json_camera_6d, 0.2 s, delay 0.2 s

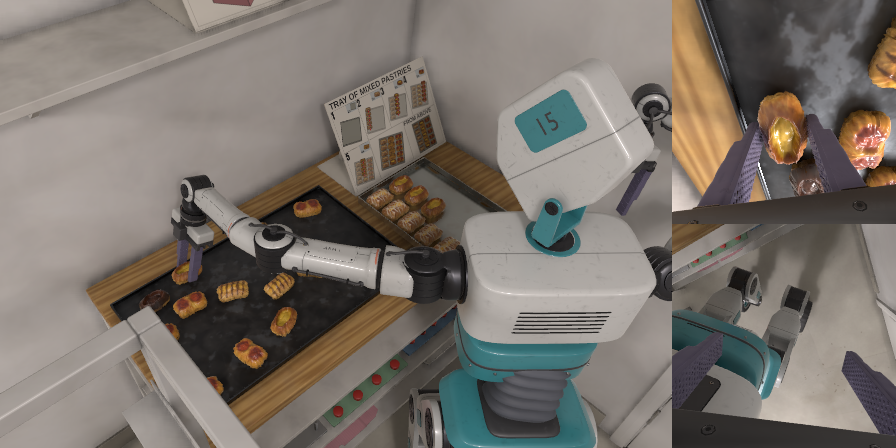R 583 -35 1249, -13 79 60, 98 0 22, 128. L -396 123 1482, -24 81 54, 65 55 -53, 47. Base. Camera 1183, 0 -70 -72
{"right": {"position": [0.583, -0.035, 1.249], "rotation": [-0.177, -0.614, 0.769, 0.975, -0.003, 0.222], "gripper": 0.128}, "left": {"position": [-0.396, 0.123, 1.482], "rotation": [0.720, -0.229, 0.655, 0.652, 0.546, -0.525], "gripper": 0.047}, "base": [0.000, 0.000, 0.000]}

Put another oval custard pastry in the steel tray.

{"right": {"position": [0.583, -0.035, 1.248], "rotation": [-0.177, -0.615, 0.769, 0.975, -0.002, 0.222], "gripper": 0.128}, "left": {"position": [-0.344, 0.079, 1.458], "rotation": [0.720, -0.229, 0.655, 0.652, 0.546, -0.526], "gripper": 0.046}, "base": [0.000, 0.000, 0.000]}
